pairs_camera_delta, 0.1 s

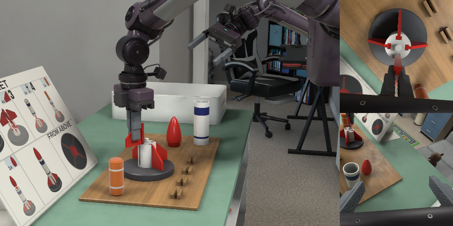R 110 -193 1615, -73 61 -31, -64 -47 60, 110. L -88 53 1229, 0 97 25, 61 19 -77, 4. Camera 459, 0 -97 -24

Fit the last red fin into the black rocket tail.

R: position x=+0 y=+0 z=+0 | L: position x=-1 y=+4 z=+1 rotation rx=-0.2 ry=+0.0 rz=-0.1 grip=-4
